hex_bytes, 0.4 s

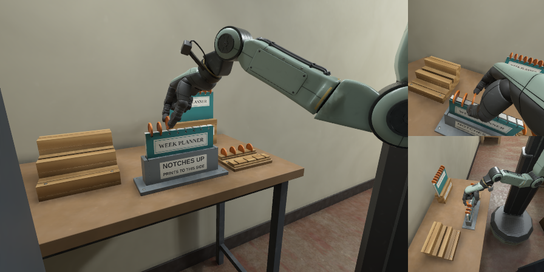R -100 121 617, -42 90 -9, -45 -12 88, 19, tips 20 29 148, 20 81 150, 8 54 76, -14 51 68. Base. Camera 1112, 0 27 96, 100 1 0

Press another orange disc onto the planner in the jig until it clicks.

7BD7E68AC800800800F8D800800800800800800800800800800800800800800800
